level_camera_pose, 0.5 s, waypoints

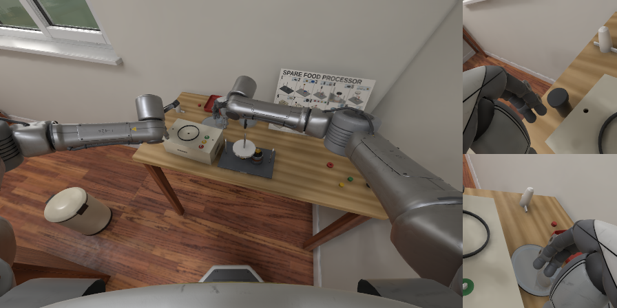R -49 541 616, -12 99 -6, -49 0 87, 59, tips 12 13 134, 26 89 136, 6 88 135, -11 44 72. L -299 542 548, 9 99 11, 75 0 -67, 59, tips 12 -13 134, 26 -88 136, 7 -89 136, -11 -43 71. Base. Head 0 52. Camera 684, 0 79 62, 100 0 0
R488635404488599494451500587059t500500500i500500500m500500500r500500500 L425635387509599511575500433059t500500500i500500500m500500500r500500500 B500500500 E500500

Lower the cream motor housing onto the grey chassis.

R486651404488599493450500587059 L424651387509599511575500434059i500501500r500499500
